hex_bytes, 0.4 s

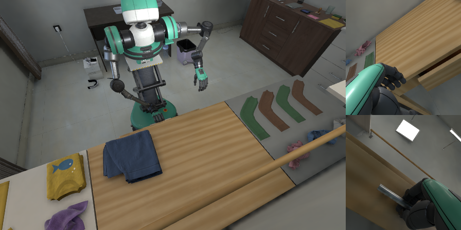R -63 1031 693, 40 36 -84, 15 -93 -32, 0, tips 13 46 121, 22 48 122, 4 50 122, -12 47 120, -27 53 108. L 190 831 895, -6 99 -10, -41 7 91, 56, tips 15 -11 124, 21 -82 126, 4 -82 125, -12 -82 122, -28 -85 109. Base. Camera 1738, 1 80 61, 100 -1 0

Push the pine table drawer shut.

80682B87B7DD80B810FFF800800800800800800800800800800800800800800800800800800800800800691800800800800800800800800800800800800800800800800800800
